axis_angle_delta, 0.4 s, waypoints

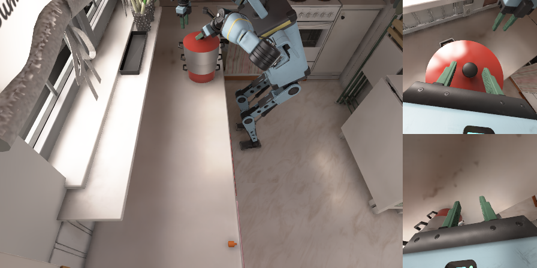R 541 -173 197, 0 1 -100, -48 -88 -1, 44. L 457 79 270, 49 -52 -70, -73 -68 0, 60. Base. Camera 574 1244 971, -6 -58 -81, -100 10 0

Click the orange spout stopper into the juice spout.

right position: 0.1 0.0 8.1; rotation: -0.65 -0.51 0.56 0.1
left position: -1.9 2.1 4.5
base: 0.0 0.0 0.0
